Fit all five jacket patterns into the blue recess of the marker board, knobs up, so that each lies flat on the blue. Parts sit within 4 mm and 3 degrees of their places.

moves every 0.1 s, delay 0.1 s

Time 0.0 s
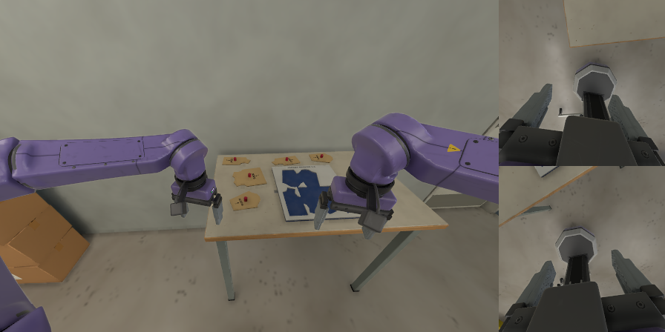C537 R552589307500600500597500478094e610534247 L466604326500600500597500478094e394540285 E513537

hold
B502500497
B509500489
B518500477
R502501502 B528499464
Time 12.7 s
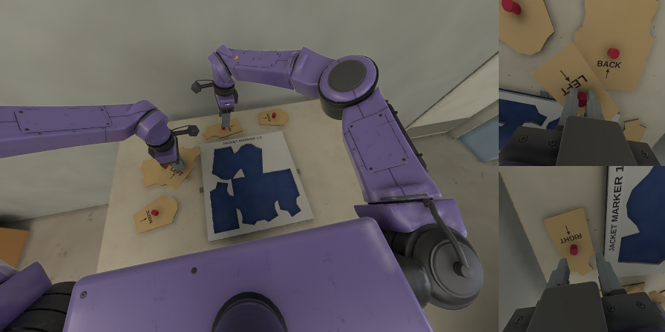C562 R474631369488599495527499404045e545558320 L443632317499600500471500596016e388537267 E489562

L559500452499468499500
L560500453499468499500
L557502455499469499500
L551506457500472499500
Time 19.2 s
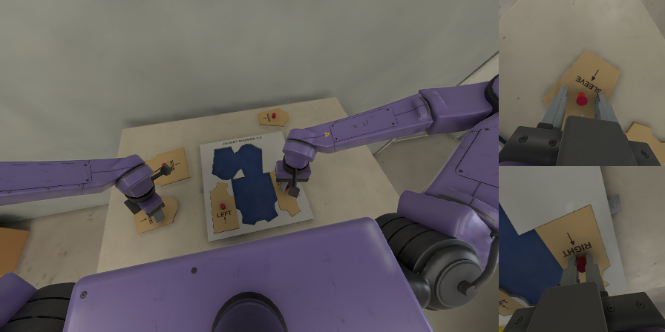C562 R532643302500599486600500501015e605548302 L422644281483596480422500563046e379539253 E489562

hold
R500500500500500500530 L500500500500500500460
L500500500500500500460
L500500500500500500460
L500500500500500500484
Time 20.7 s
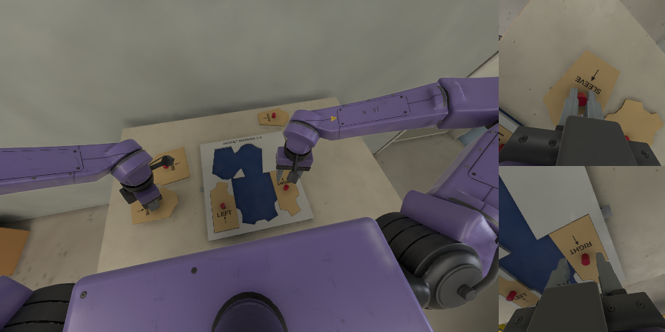C562 R531633310499599487599500490045e607545299 L426633287480597483433500575015e382533252 E489562

R498498571503529499500 L547497536500544500500
R497499571504529499500 L551500534500546499500
R496500572504529498500 L551500535500546499500
R496501572504529498500 L550501537500546499500
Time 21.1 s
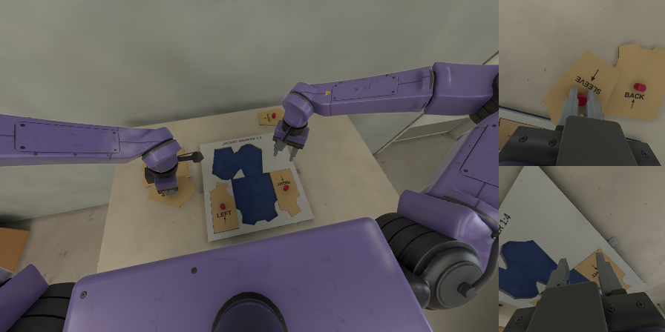C562 R530632332496599490592500460045e602545303 L439631298474596493475500597015e395529266 E489562

R496501573504529498500 L548500539501546499500
R496501573503529498500 L547500541501546499500
R496501572503529498500 L547500542501546499500
R496500572503529497500 L547500542500546500500
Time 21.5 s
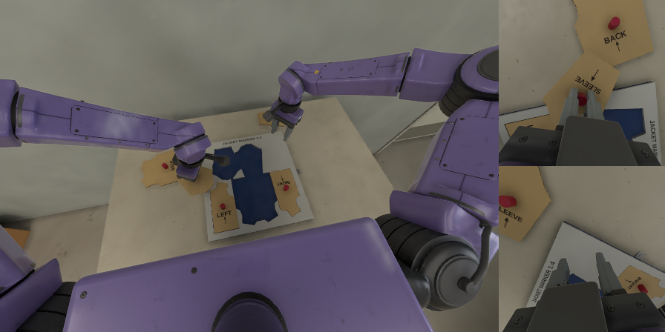C562 R529632355497600495574499433045e592546310 L455631310474596506526500597015e407529277 E489562

R496502569503528497500 L545502540500544500500
R497506564503526497500 L541505536500540500500
R497510553503522498500 L534513530501534499500
R498514540502516498500 L526523523501526499500
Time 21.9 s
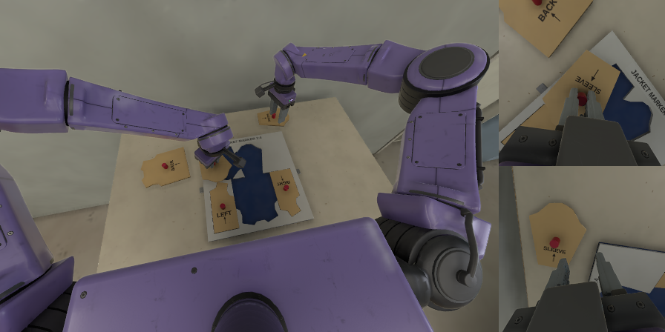C562 R528633380499600498547499412045e576552318 L471632324481596518572501570015e419533285 E489562

R498514526502510499500 L517525515501517499500
R499510514 L508519508
L503509504
R500501501501501500500 L500502501500501500500
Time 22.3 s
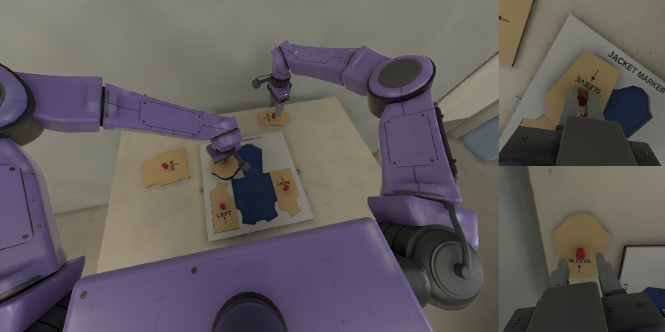C562 R527636388500600499537499407045e570557320 L477638329485597522583500555015e422537288 E489562

hold
hold
hold
R501511500 L500504500
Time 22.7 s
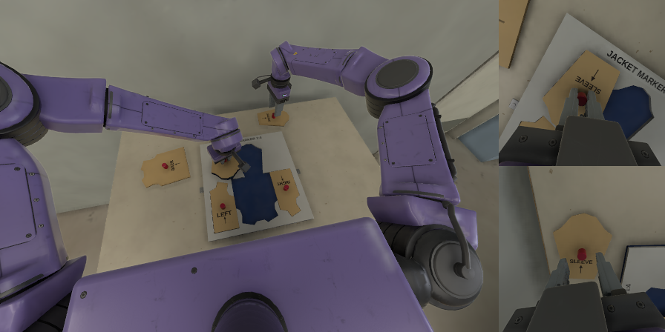C562 R527637389500600500536500407045e570557321 L477639330486597522584500554015e422537289 E489562

R501521500 L500507500
R501526500 L500511499
R500523500 L500511500
R499515500
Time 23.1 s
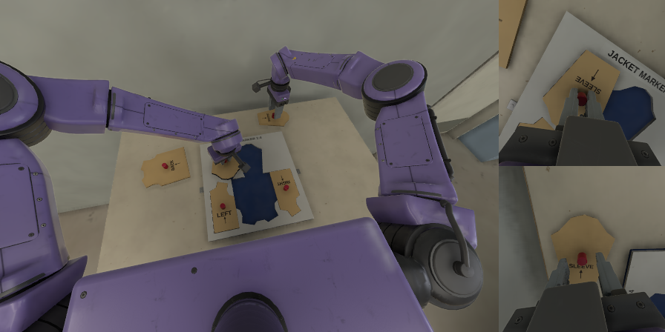C562 R528643389500600500536500407045e569561321 L477641330485597522584500554015e423539290 E489562

hold
L500501499
hold
hold
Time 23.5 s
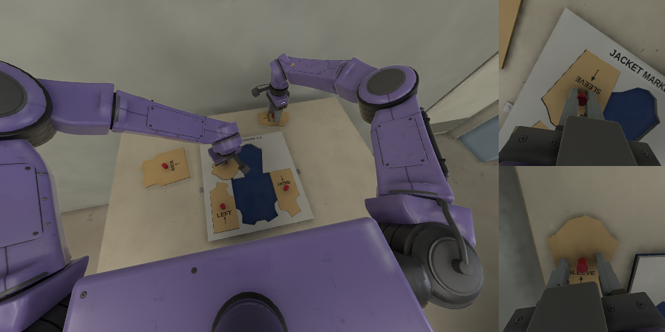C562 R527645389500600500536500407045e569562322 L477643330486597522584500554015e423539290 E489562

R500500500500500500460 L500501500500500500530
R500500500500500500460
R500500500500500500475
hold
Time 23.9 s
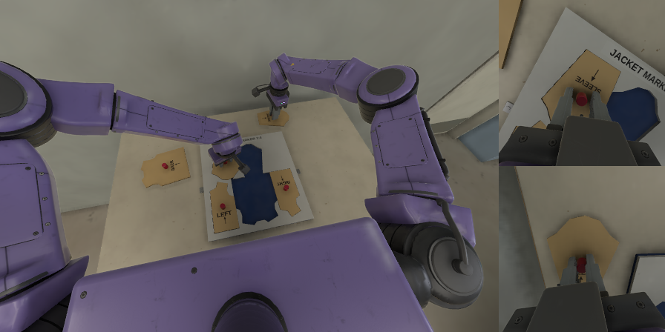C562 R527645389500600500536500407016e569562322 L476643330486597522584500554045e423540290 E489562

R501498500 L500497500
R500488500 L500488500
R500477499500499500500 L498477499
R496468492500494500500 L489472498499500499500
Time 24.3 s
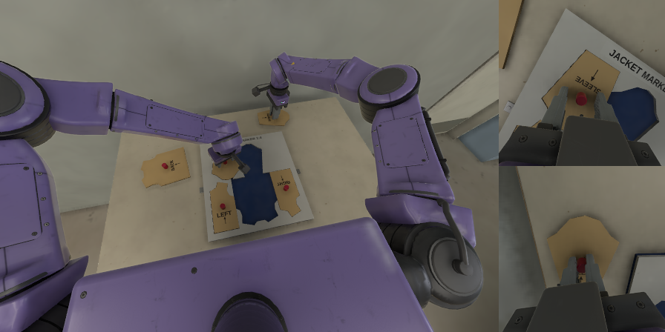C562 R527644389500600500536500407016e569561321 L477641330486597522584500554045e423539290 E489562

R492466483500486500500 L476473497498501499500e475483482
R486472471500476500500 L458478496496501497500e459487476
R481480461499467500500 L443485495494501496500e449492471
R477489453499460500500 L431492495492501495500
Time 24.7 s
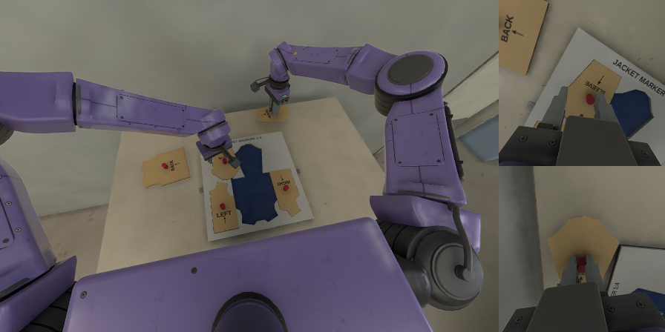C562 R525634383500600501551501414016e572554320 L468633329487597519584500554045e415534285 E489562

R475495449499457500500e511481491 L425497494491501495500
R475498446500455500500 L423500494490501495500
R475500445500454500500 L423502493490501495500
R475500445499454500500 L428505494491501495500
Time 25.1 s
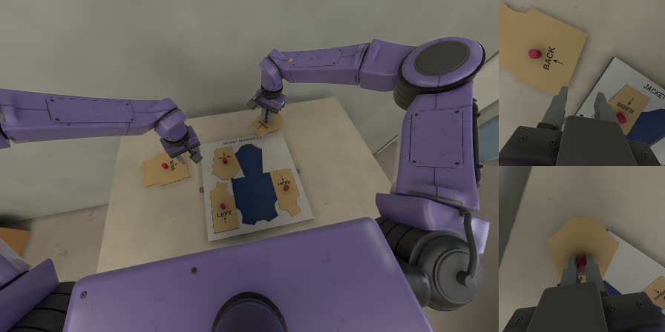C562 R516632365500600501588500453016e578546316 L442631327495600508585500552045e393536270 E489562

R475500446499454500500 L435508494492501496500
R474500447499454500500 L449513495494501497500
R475500447500455500500 L463515497496500498500
R477503450500458500500 L479512498
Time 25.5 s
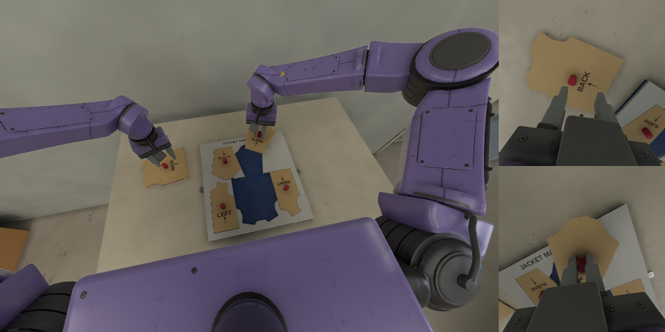C562 R508632347500600500600500502016e578543315 L423635325500600501586500552045e383541262 E489562

R480508455500463500500
R484518465499471500500
R488525475499479500500 L499501500
R493522486499487500500
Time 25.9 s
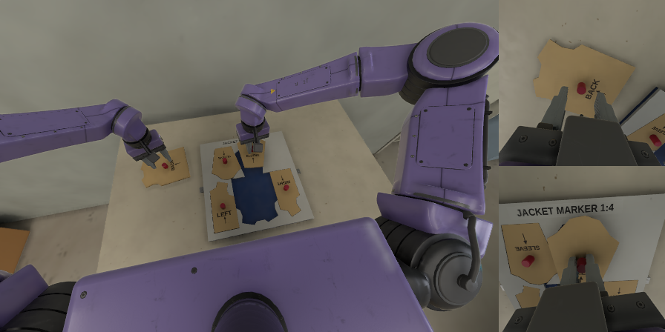C562 R502635336500600500593500536016e575543315 L421636325500600500586500552045e382542262 E489562

hold
R499505498
hold
hold
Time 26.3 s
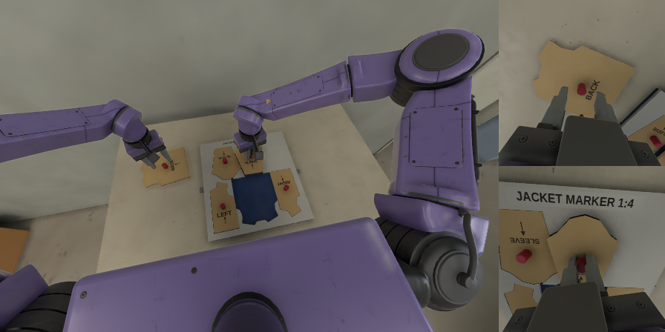C562 R501640333500600499590500543016e573545317 L421636325500600500585500552045e382542262 E489562

hold
R500503500 L500510500
R500506500501500500500 L500520500
R501510500 L500525500
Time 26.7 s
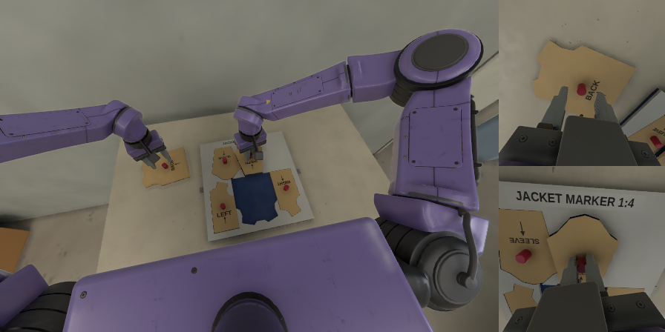C562 R501640333500600500590500543016e573546317 L421639325500600500586500552045e382543263 E489562

R500510500 L500523500
R500508500 L500514500
hold
L500502500500500500500
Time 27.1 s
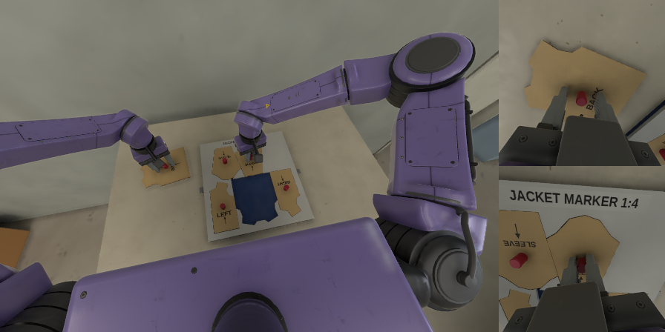C562 R501643333500600500590500543016e572547317 L421645325500600500586500552045e383545265 E489562

hold
hold
hold
R500500500500500500540 L501500500500500500460
R500500500500500500540 L501500500500500500460
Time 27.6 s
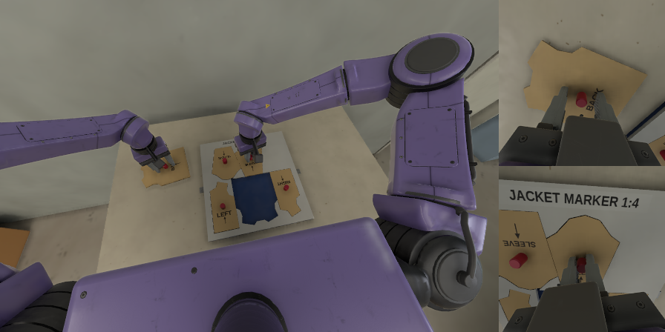C562 R501643333500600500590500543016e572547317 L421645325500600500586500552045e383545265 E489562

R500500500500501500540 L500500500500500500472
R500500500500500500539
hold
hold
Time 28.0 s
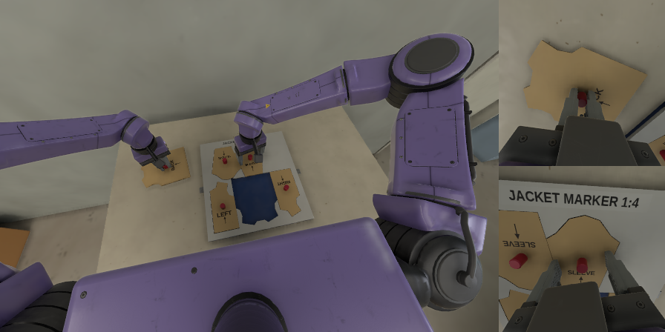C562 R501643333500600500590500543089e572547317 L421645325500600500586500552016e383545265 E489562

R500494500 L500493500
R500483500 L500482500
R505473500501502500500 L506472498500498500500
R514468499500505500500 L515466494500493500500
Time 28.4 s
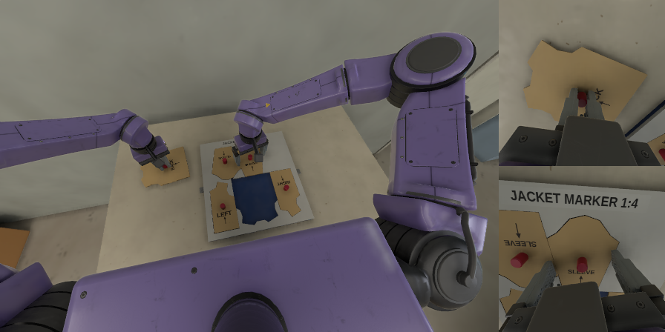C562 R501641333500600500590500543094e574545316 L421642325500600500585500552016e383543263 E489562

R528469499500509500500 L530469489500486500500
R542472500500514500500 L545476484500479500500
R553477501500517500500 L558484481500473500500
R559480501500520500500 L565492478499469500500e524485520
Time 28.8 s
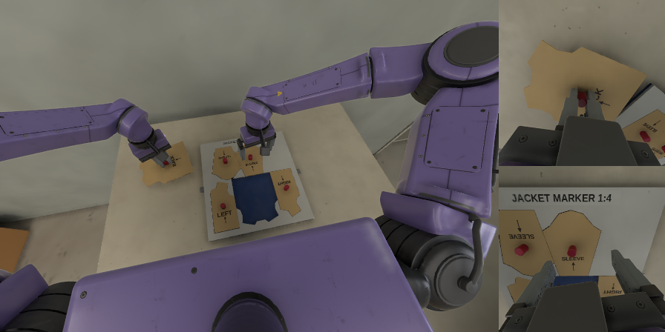C562 R508632333500600500593500536094e582541313 L428634323500600500578500562016e384540263 E489562

R563483500499521499500 L569496476500467500500
R564484500499522499500 L570499475500466500500
R565485500499522499500 L570500475500466499500
R565486500500522499500 L571500475500466499500
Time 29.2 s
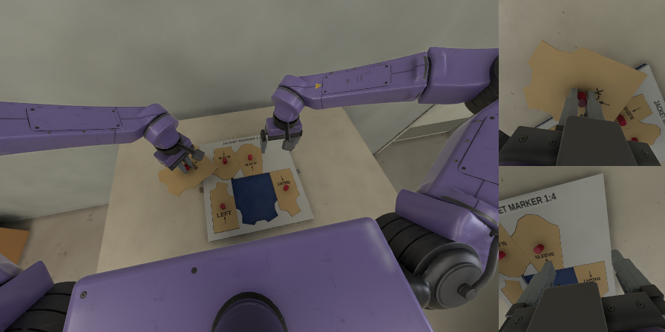C562 R530625334500600500599500511094e603541299 L452632314498600500548501588016e396535272 E489562

R562486500500521500500 L571500475500465499500
R557487500500519499500 L571500475500465499500
R548490500499516499500 L571500475500465499500
R536493499499512499500 L571500475500466499500
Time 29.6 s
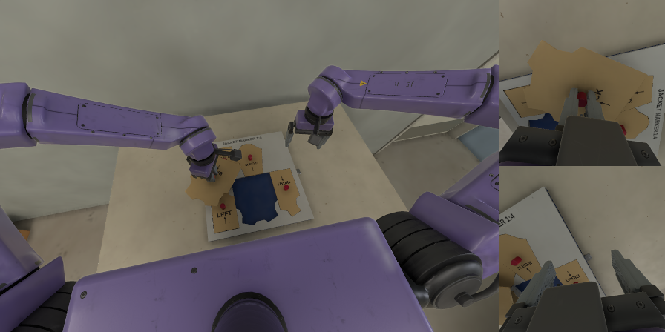C562 R549620334499600500599501488094e618547286 L475632307499600500511500599016e410534282 E489562

R523496500499508499500 L568502476500467499500
R512498500 L563505479500470499500e555503518
L552513482500475499500
L540522487500481499500
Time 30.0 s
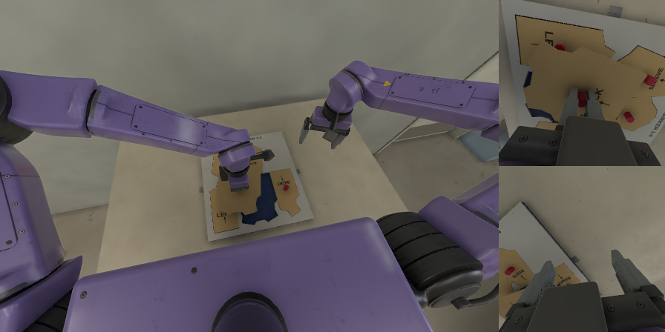C562 R557619334500600499598500479094e621550282 L496633299499600500475500597016e428534288 E489562

L526525491500487499500
L514518496
hold
hold
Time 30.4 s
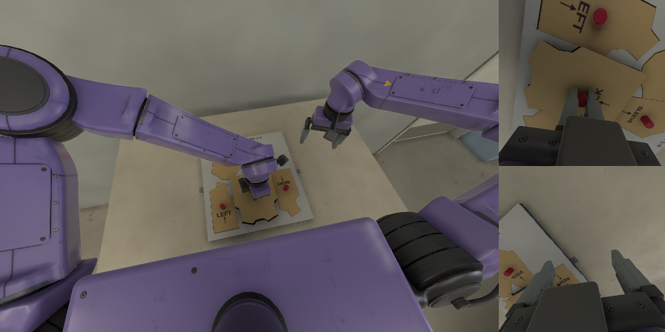C562 R557619334500600499598500479094e621549282 L504639296499600500462500592016e435538291 E489562

R500499499
hold
hold
R500500500 L500503500
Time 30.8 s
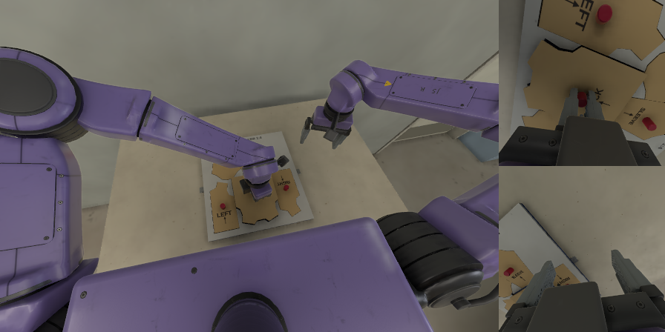C562 R557619334500600499598500479094e621550282 L505640296499600500461500592016e435538291 E489562

L500507500501500500500
L499510500
L499510500
L500507499
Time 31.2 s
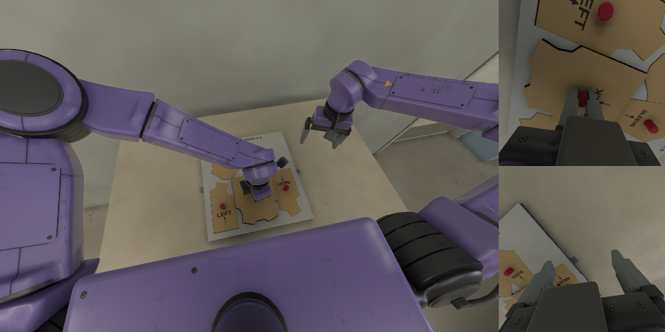C562 R557619334500600499598500479094e621550282 L505642296499600501461499592016e436539292 E489562

L500504499
hold
hold
L500500500500500500540
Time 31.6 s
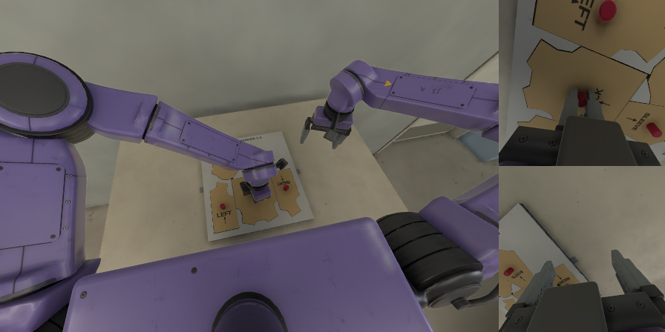C562 R557619334500600499598500479094e621550282 L505643296499600500461500592016e436540292 E489562

L500500500500500500540
L500500500500500500540
L500500500500500500538
hold
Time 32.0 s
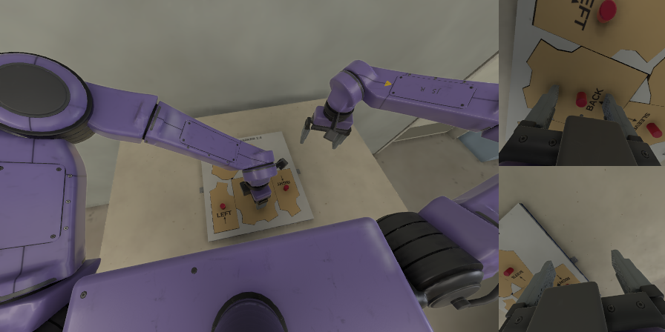C562 R557619334500600499598500479094e621550282 L505643296499600500461500592094e436540292 E489562

hold
L500498500
L500488500
L498477500
L490471501
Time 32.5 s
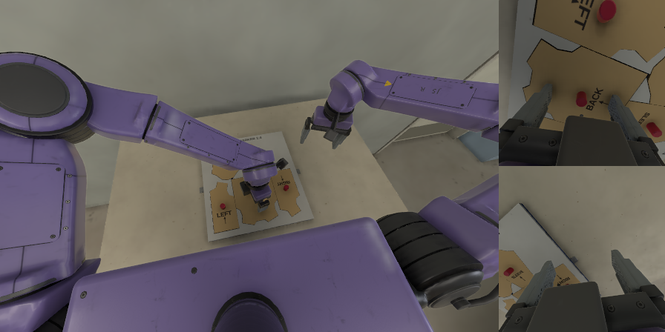C562 R557619334500600499598500479094e621550282 L505643296499600500461500592094e436540292 E489562

L478471502
L462474503
L449478504
L438483505e444485473
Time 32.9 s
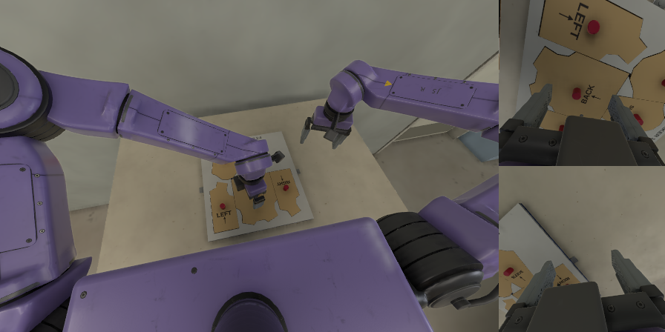C562 R557619334500600499598500479094e621550282 L499634297500600500461500592094e428535289 E489562

L433487506
L431489506
L430490506
L430491507
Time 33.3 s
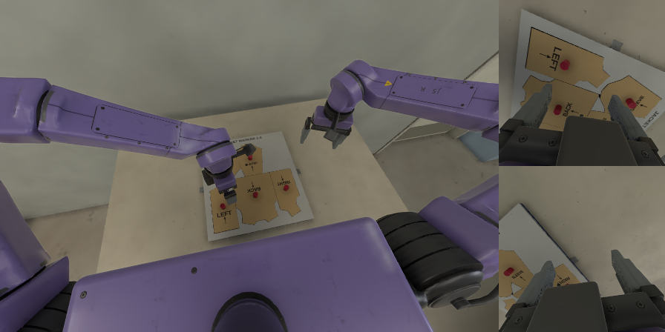C562 R557619334500600499598500479094e621550282 L479628299500600500461500592094e409531279 E489562

L429491507
L429491508
L429491508
L429491507
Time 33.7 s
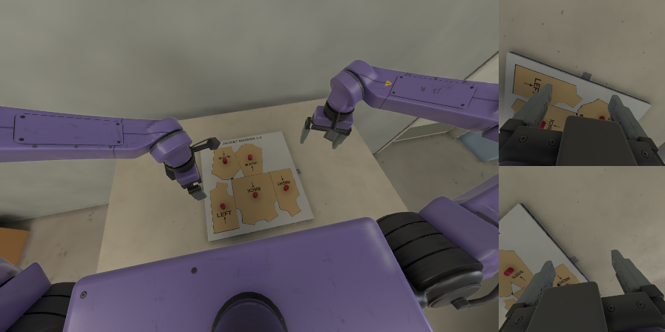C562 R557619334500600499598500479094e621550282 L457625301500600500461500592094e391531265 E489562

L429491505e467510448
L429491504
L430491505
L434491505
